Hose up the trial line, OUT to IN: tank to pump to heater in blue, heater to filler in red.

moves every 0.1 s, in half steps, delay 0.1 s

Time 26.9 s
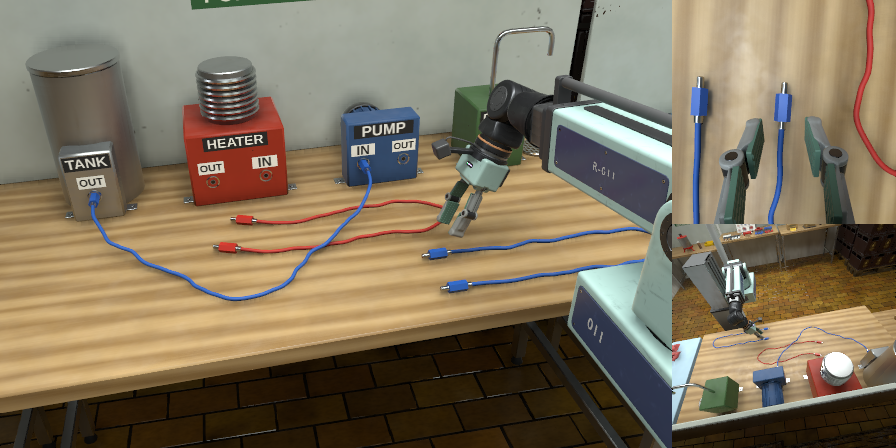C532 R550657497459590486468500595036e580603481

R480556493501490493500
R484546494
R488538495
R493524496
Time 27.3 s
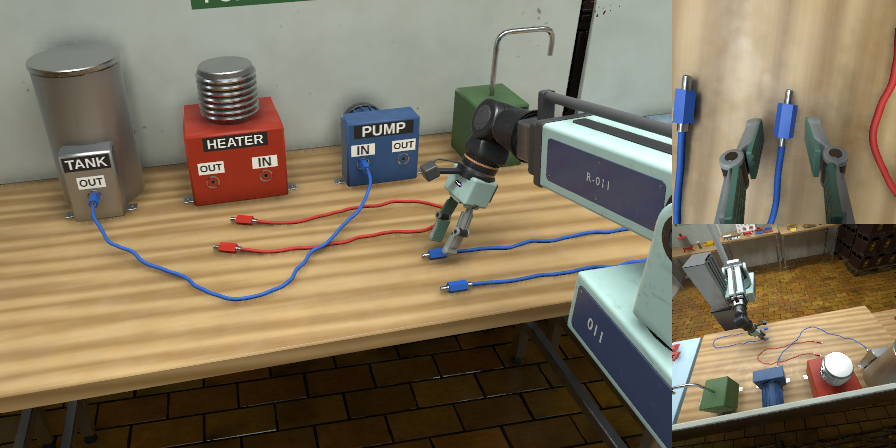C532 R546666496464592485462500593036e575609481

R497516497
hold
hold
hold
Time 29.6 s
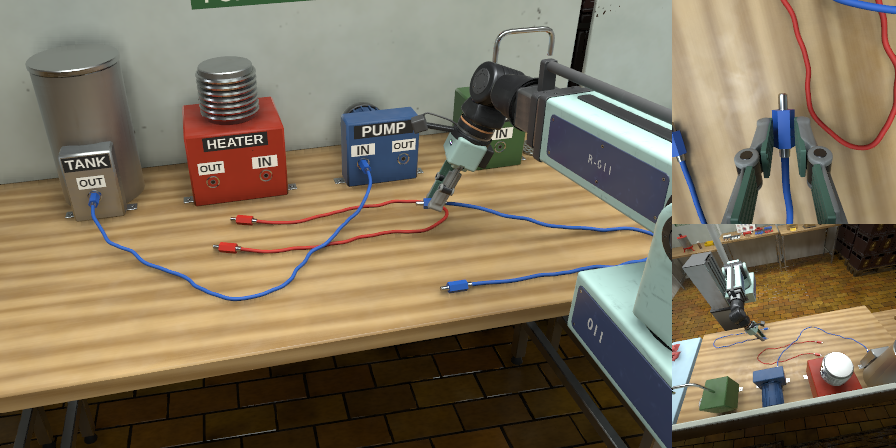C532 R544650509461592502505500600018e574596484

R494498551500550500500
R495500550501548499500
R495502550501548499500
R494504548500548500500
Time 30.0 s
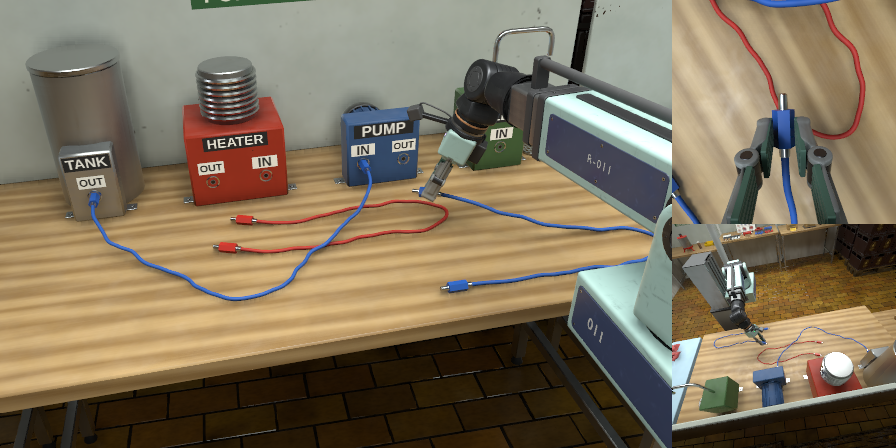C532 R543650518463592512532500595018e572596487

R495504547500550500500
R495506547500550500500
R495506547500550500500
R494506548500548500500
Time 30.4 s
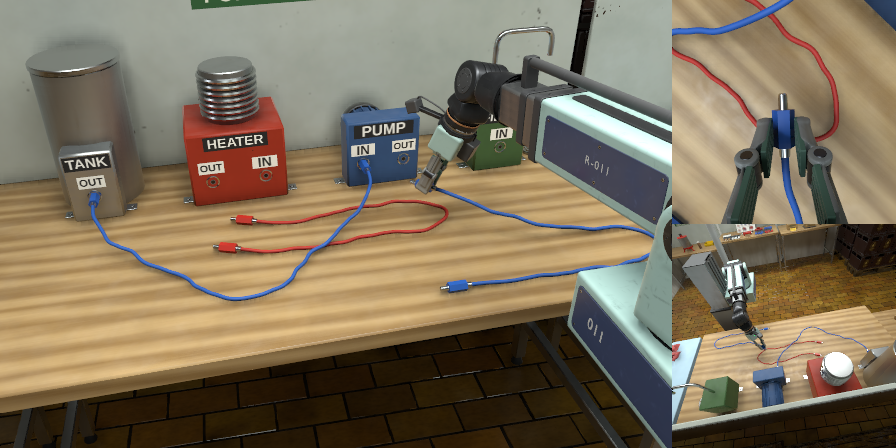C532 R542651526468592522558500582018e569597490

R494506551501548499500
R494508551501548499500
R494510554500550500500
R494512557500550500500
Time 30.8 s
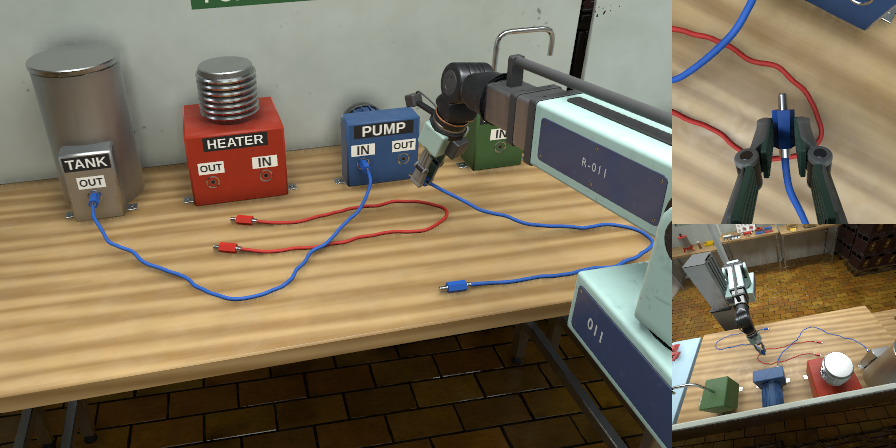C532 R541652534476592530578500563018e564598493

R493512561500550500500
R490516564500548500500
R489518566500548500500
R490522564500540500500
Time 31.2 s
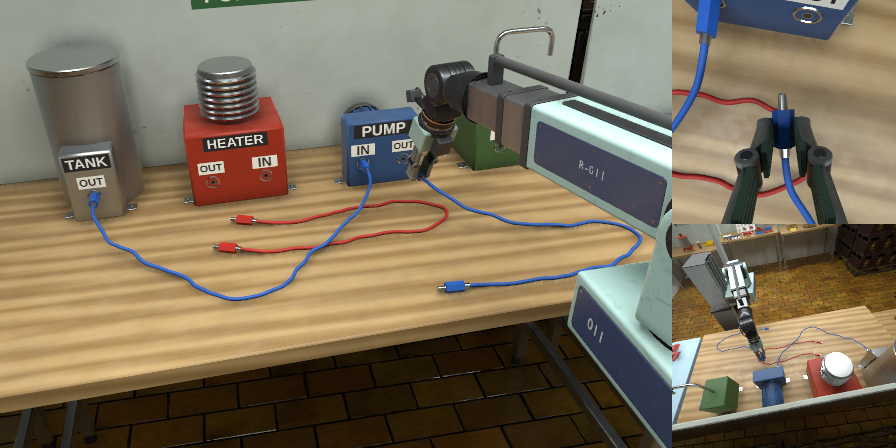C532 R539654544485592535592500539018e559599500

R490524559500530500500
R492518541500518500500
hold
hold
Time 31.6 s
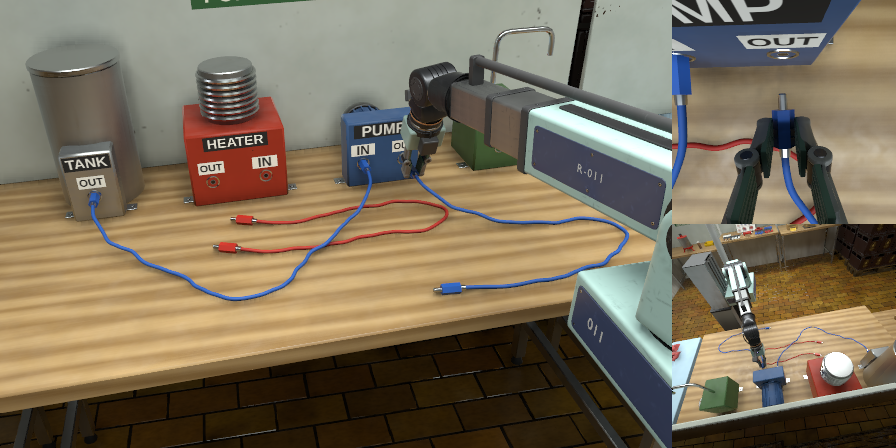C532 R538658553491592537597500523018e553603509

hold
hold
hold
R498498517
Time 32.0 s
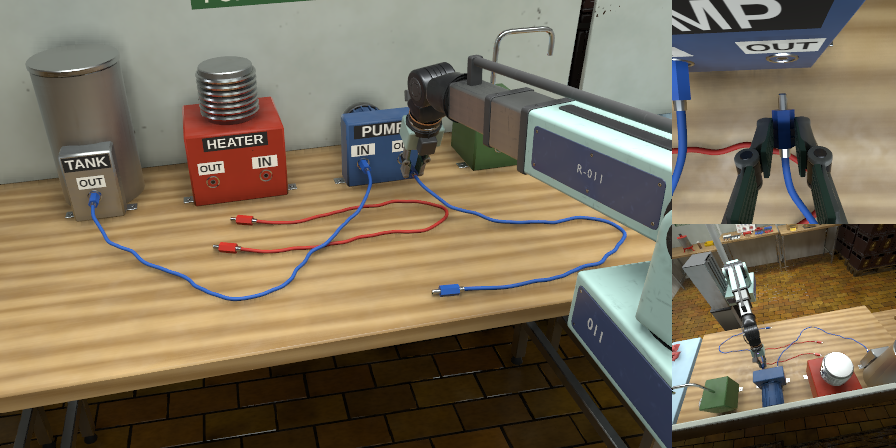C532 R538658554491592537598500522018e553603510

R493498534500502500500
R492498541
R493500537
R494500530
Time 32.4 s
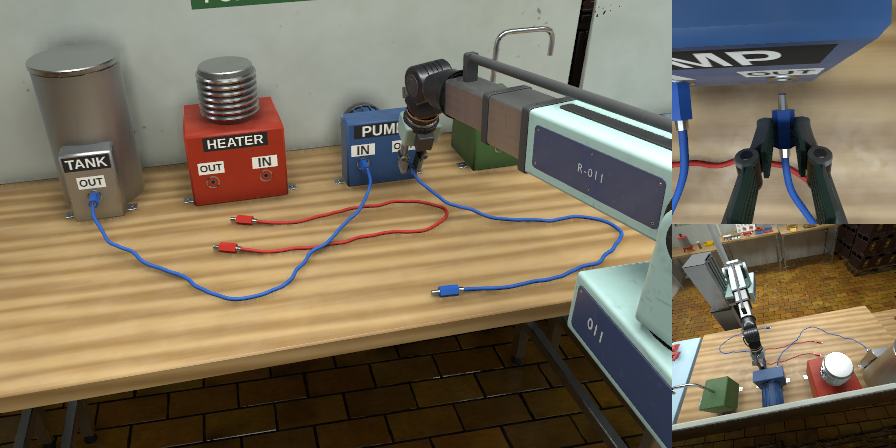C532 R537658558492592537598500521018e552603514

R496500526
R494500524
R495500523
R494500524
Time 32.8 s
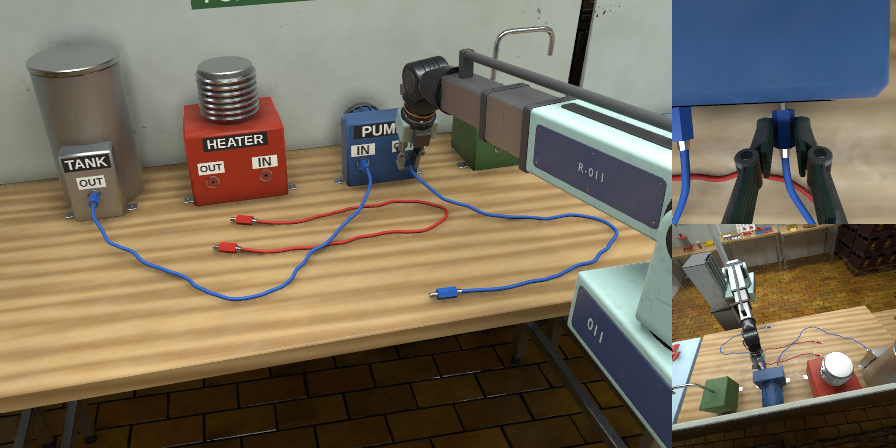C532 R536658562492593537598500521018e551603518

R494500527
R493500529
R493500531
R494500527
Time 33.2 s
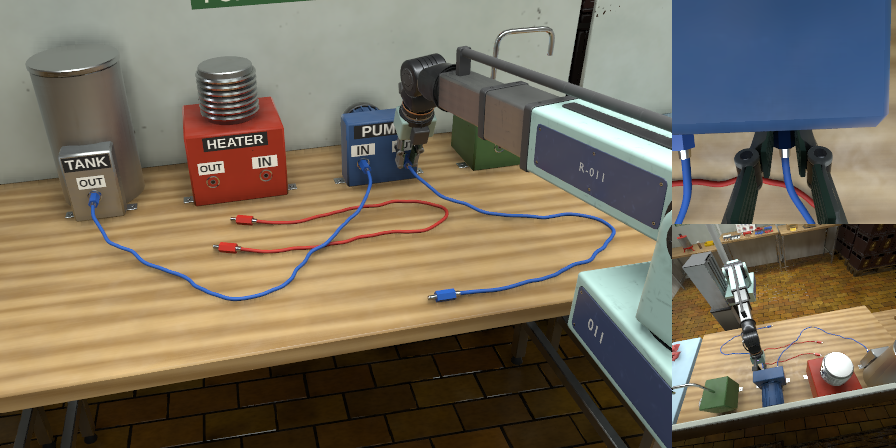C532 R536658564492593536598500521018e550603521

R494500524
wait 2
R496500513
R499500504
R500500500
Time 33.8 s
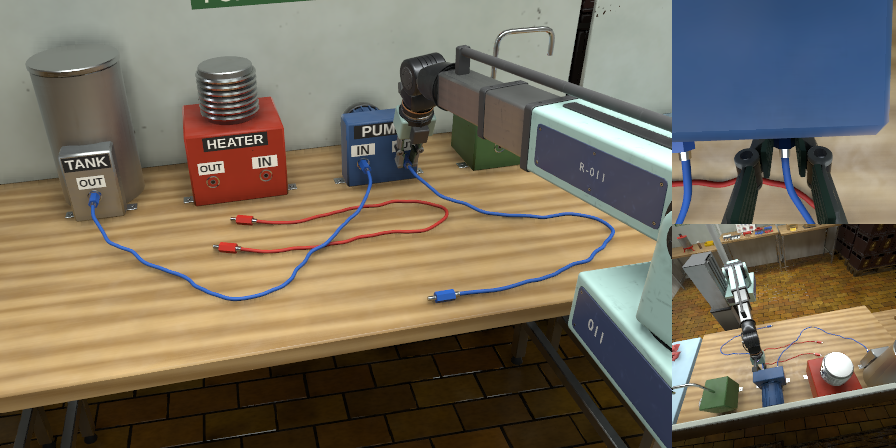C532 R536658564492593535598500522018e550603522

R501500496
hold
hold
R501500496500500500518
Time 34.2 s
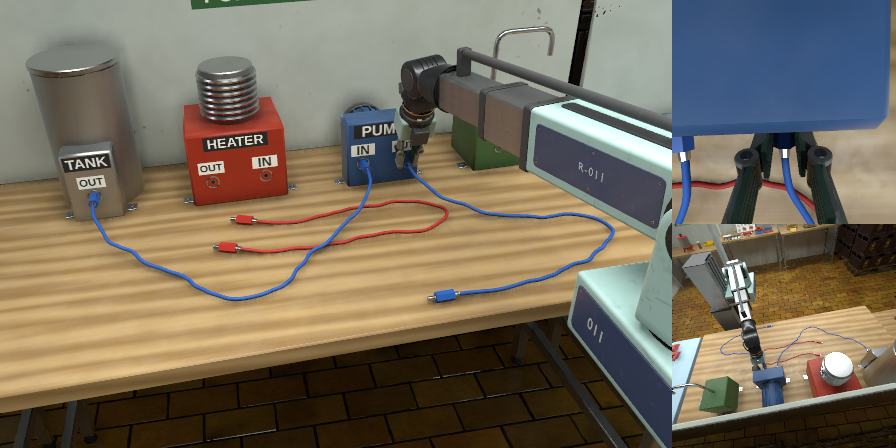C532 R536658564491592537598500522018e550603520

hold
hold
hold
R501486493
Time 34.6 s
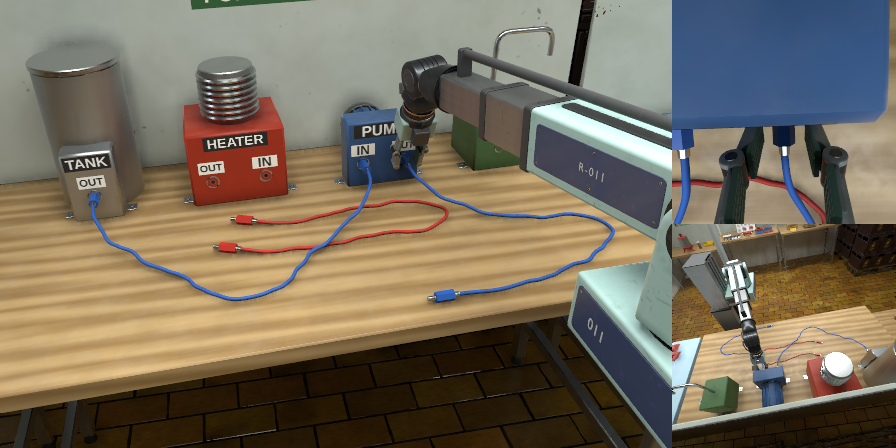C532 R536658564491593537598500522036e550603520

R503462484
R507438469
R509420454
R511414443
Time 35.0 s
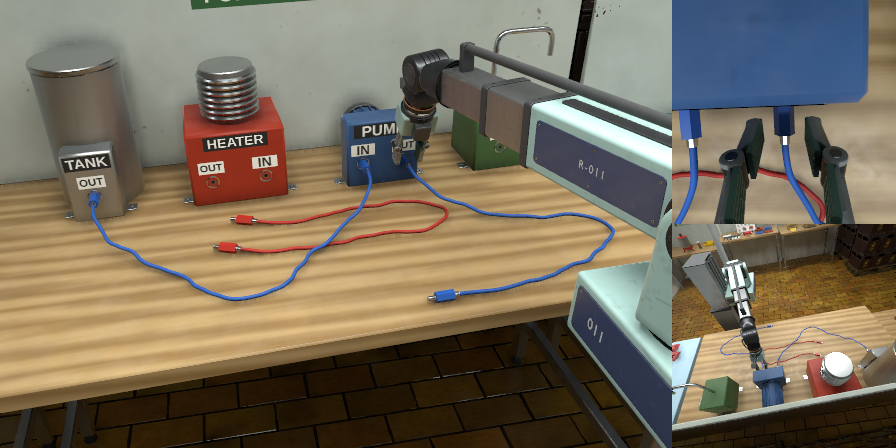C532 R536653562491592537598500522036e551599518

R514414437
R515420436
R515428438
R514436443
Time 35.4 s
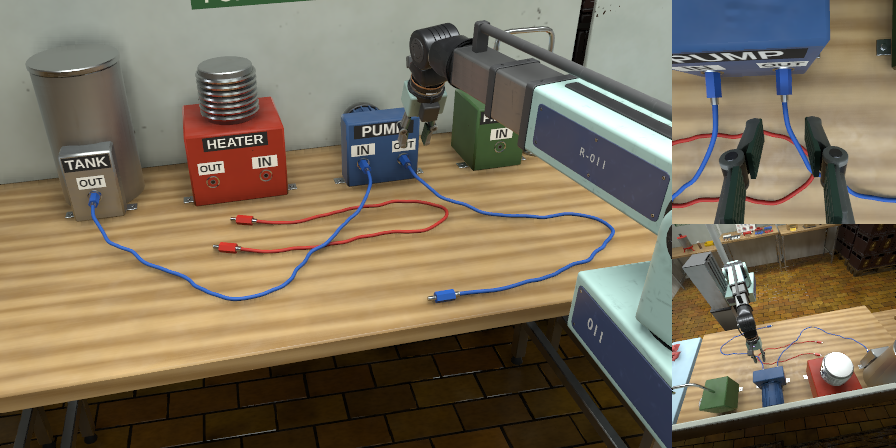C532 R538639552491592537598500522036e553587508

R510444450
R508458461
R505476477
hold
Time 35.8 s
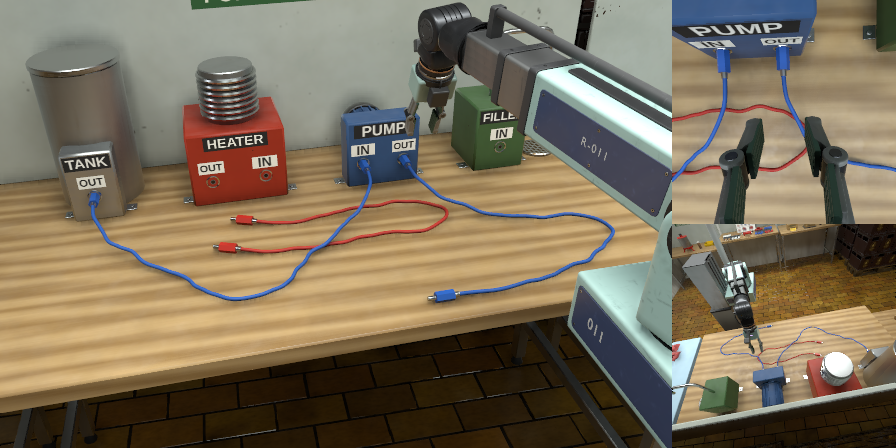C532 R540629543491592537598500522036e555579499

hold
hold
B496500500
B487500500
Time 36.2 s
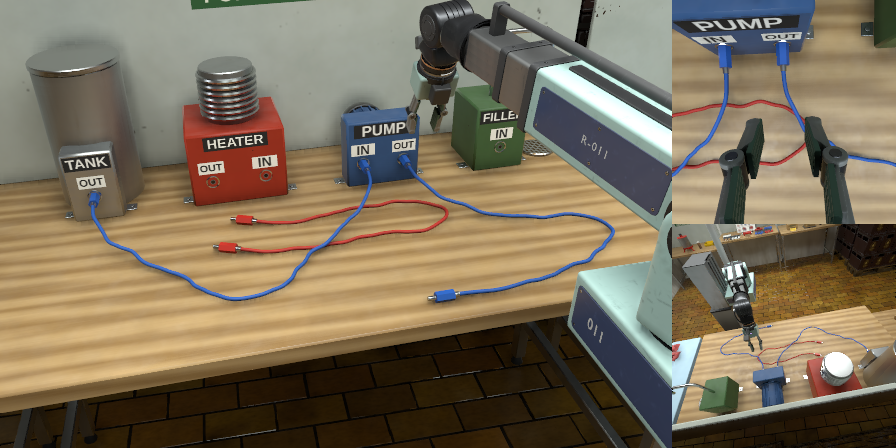C532 R541628542492592537598500522036e556578498

B474500500
B461499500
B450499500
B442499499
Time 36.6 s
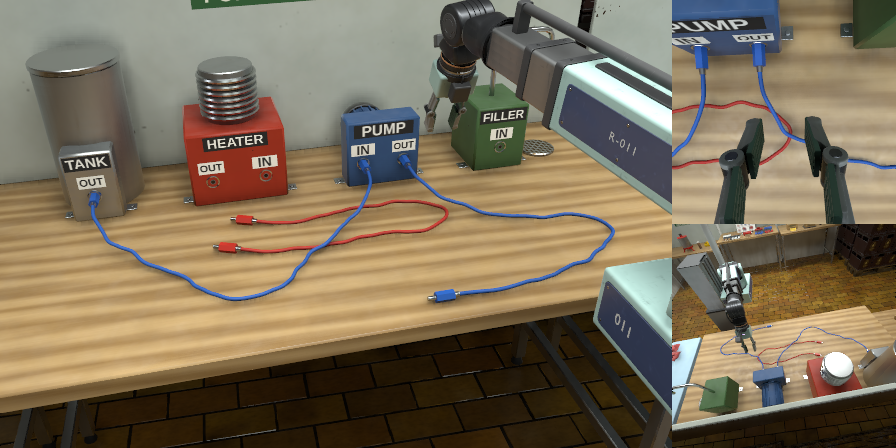C532 R552628545492592537598500522036e565578500

R501498499 B436499499
B435499500
B437499500
B442499500
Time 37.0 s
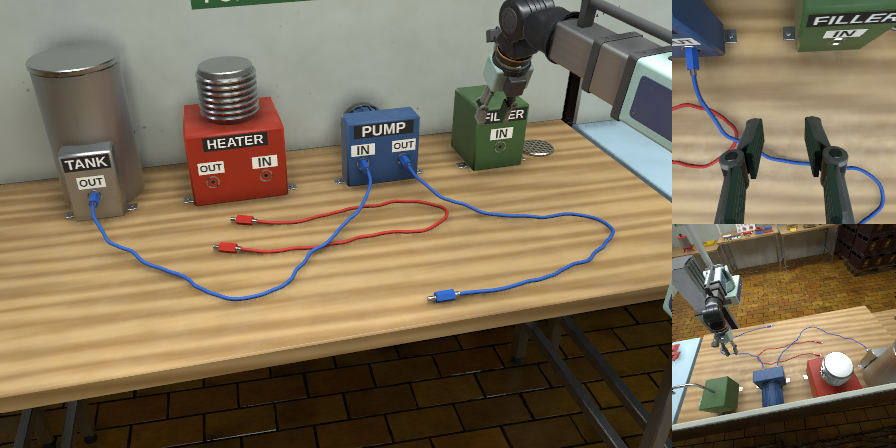C532 R578628550491592537598500521036e590578506

B450499500
B460499500
B473500500
B486500500
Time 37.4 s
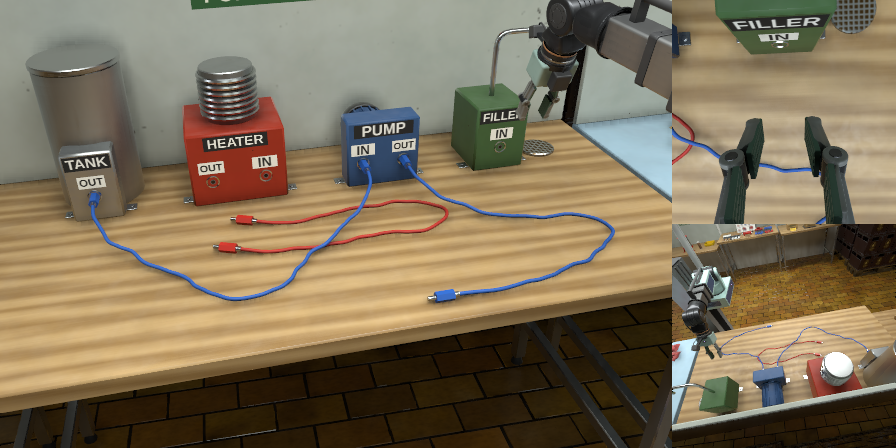C532 R598628555491593537598501521036e611578511

hold
hold
hold
hold
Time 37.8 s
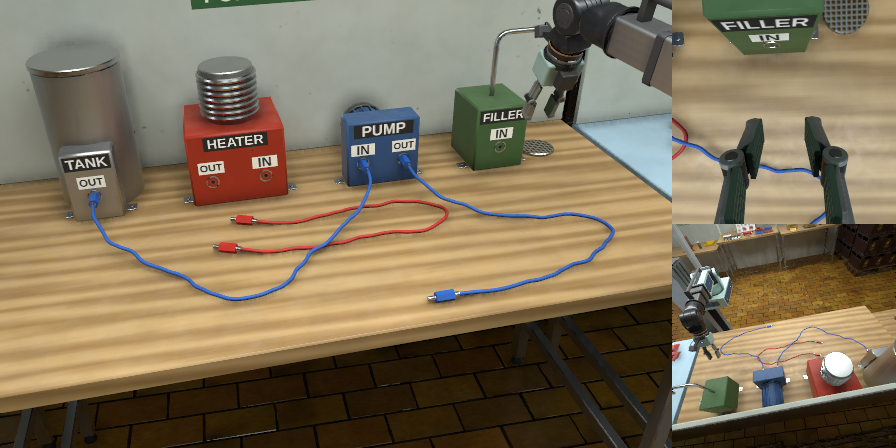C532 R599628555491592537598500521036e615578511

hold
R484508472500488500500
R467514444500474500500
R450520418500462500500
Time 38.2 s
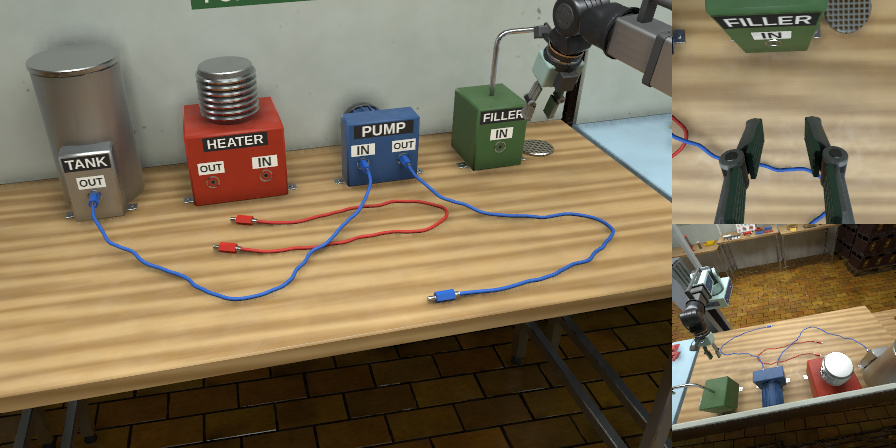C532 R598628553490593537597500524036e614578511

R446522408500454500500
R446524408500452500500
R447524409500450500500
R450522415500450500500
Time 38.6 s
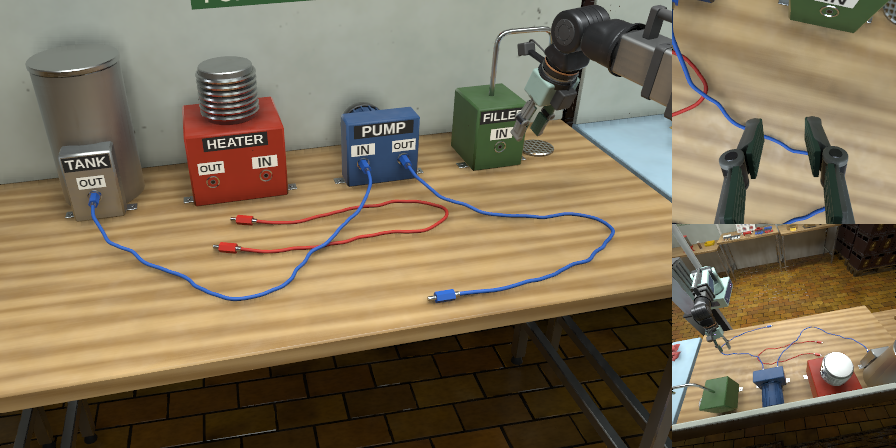C532 R590632539482592533588500548036e612581499

R451520420500450503500
R454518426500452503500
R457518429499452501500
R458518430500452500500
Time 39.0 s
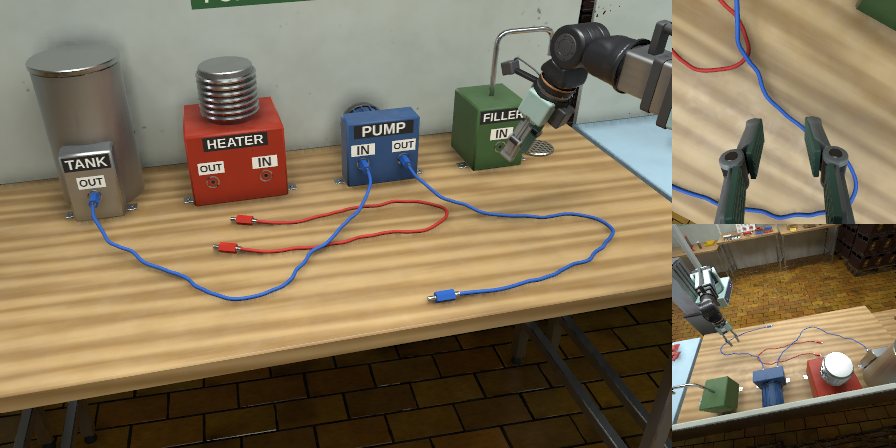C532 R582635525473592527571500570036e611584489

R460518431500450500500
R461518433500450500500
R463516434500450500500
R463516434499452501500
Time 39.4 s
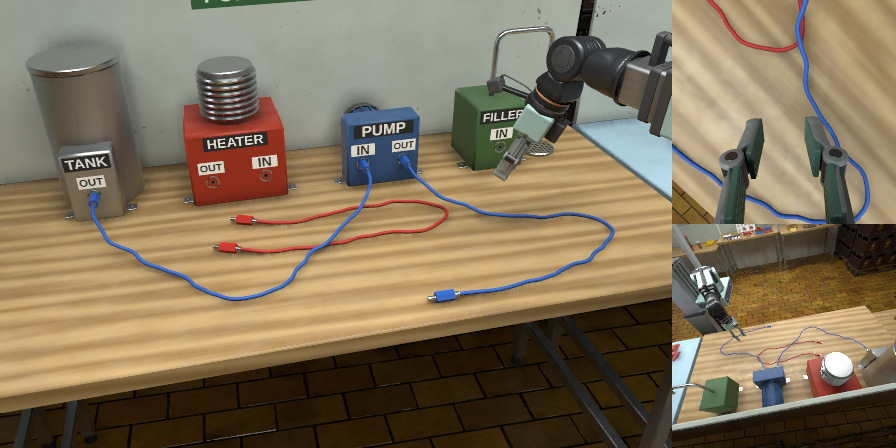C532 R575638514466592519548500588036e609587483

R461516433499452501500
R461518433499450501500
R461518430500450500500
R460518428500450500500
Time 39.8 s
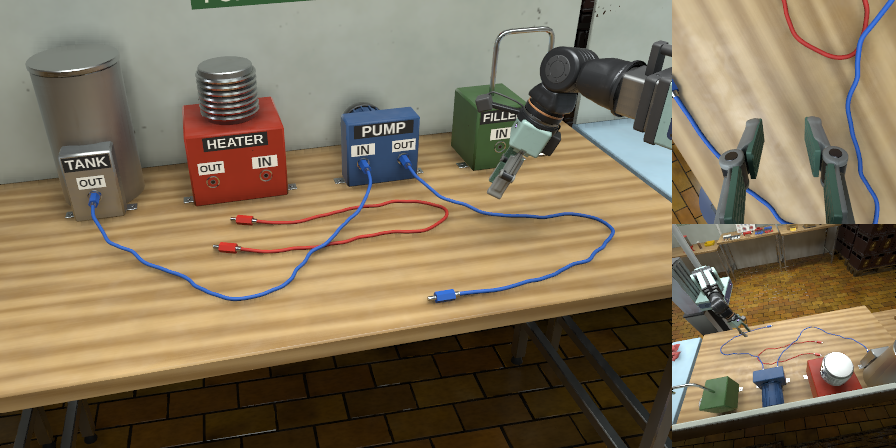C532 R569641503462592508522500598036e606589479

R458518427500452500500
R456518423499452501500
R455520419499452501500
R452524413499450501500
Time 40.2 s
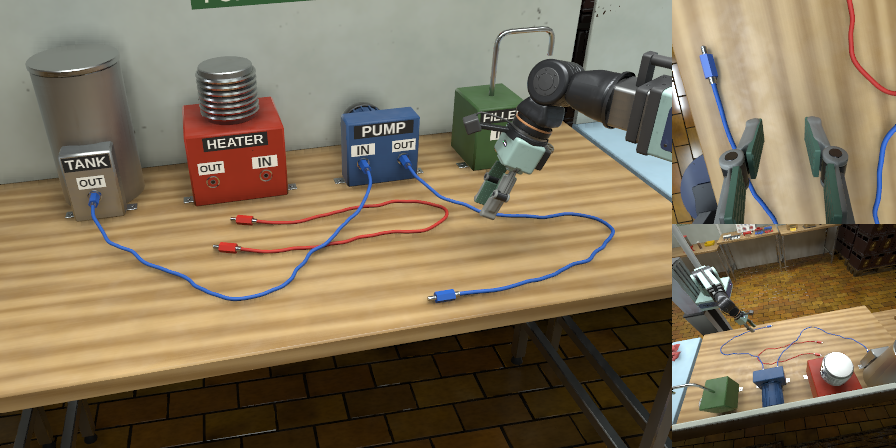C532 R562644490461592498494500600036e601591474

R449528411500450500500
R449532411500452500500
R452536413499456501500
R461544430499468501500
